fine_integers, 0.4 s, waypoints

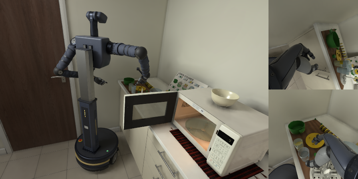R 226 -398 135, 5 57 -82, 100 -8 0, 70, tips 15 4 124, 24 89 126, 7 89 126, -10 40 66, -22 39 60. L 240 8 61, -1 -98 -18, -84 -9 53, 10, tips 15 -30 124, 15 -64 125, 6 -44 74, -10 -40 66, -22 -39 59. Base. Camera -1109 -837 701, 86 30 -41, 36 -93 6
22636,-39825,13544,-19571,-18001,-6189,6963,1490,426,12440,2392,8887,12572,673,8891,12568,-1007,4020,6581,-2158,3896,5964,24002,824,6142,15841,-8788,7111,957,1498,-2951,12426,1530,-6425,12542,582,-4392,7400,-988,-3997,6599,-2169,-3920,5932,0,0,0

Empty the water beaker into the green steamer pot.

23041,-35770,7701,-19499,-18105,-6128,6929,1503,463,12439,2388,8909,12570,668,8911,12570,-1011,4011,6545,-2132,3899,5969,24001,829,6142,15839,-8785,7111,959,1481,-2880,12503,1506,-6421,12462,568,-4382,7398,-997,-3998,6526,-2130,-3845,5933,0,0,0
